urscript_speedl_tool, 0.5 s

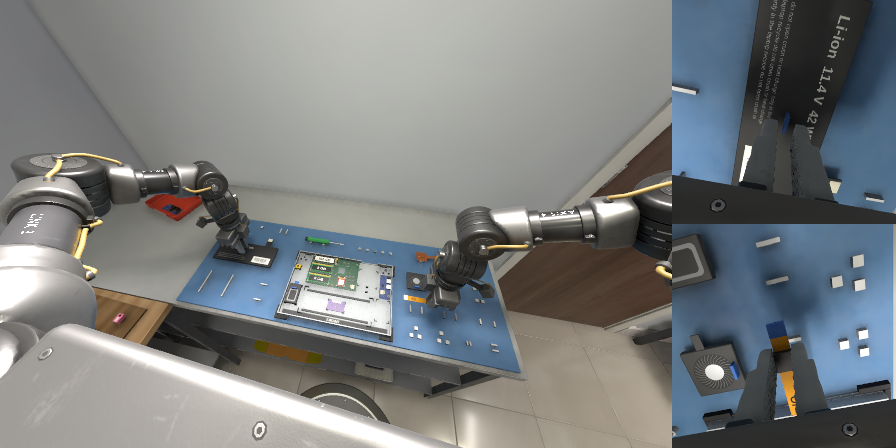R 269 614 264, 0 100 0, -19 0 -98, 15. L -324 633 463, 0 100 0, 20 0 98, 13. Base. Head 14 48. Camera 691, 0 74 67, 100 0 0

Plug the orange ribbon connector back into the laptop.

speedl(in_tool([-0.221, -0.033, -0.005, 0.00, 0.00, 0.00]), a=5) # right
rq_move(255) # right
speedl(in_tool([0.000, 0.000, 0.000, 0.00, 0.00, 0.00]), a=5) # left
rq_move(225) # left
set_base([0.000, 0.000, 0.000])
set_head([0.00, 0.00])
